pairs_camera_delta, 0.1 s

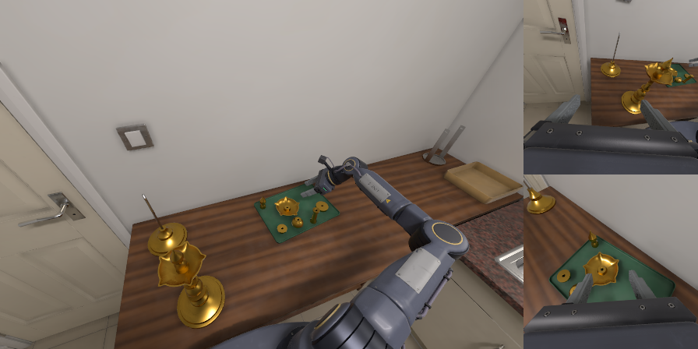R 192 61 877, -64 38 67, 37 -61 70, 65. L -366 311 296, -5 -9 99, 98 -18 4, 110. Base. Head -19 41. Camera 1597, 0 -75 -66

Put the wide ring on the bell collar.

R: position x=+52 y=+12 z=+15 rotation rx=-0.1 ry=+0.5 rz=+0.6 grip=+3 | L: position x=+0 y=+0 z=+0 rotation rx=+0.0 ry=+0.0 rz=+0.0 | base forward=+0 left=+0 turn_left=+0.0
